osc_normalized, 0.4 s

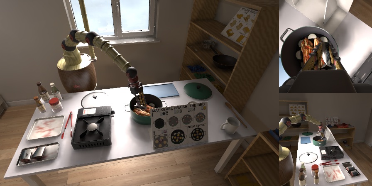R 724 582 169, 29 23 -93, 62 -79 0, 26. Base. Camera 1598 398 1022, -76 14 -63, 19 98 -1

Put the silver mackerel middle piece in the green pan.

[-0.114, 0.434, 0.004, 0.005, -0.007, 0.105, 0.63, 0.000, 0.000, 0.000]
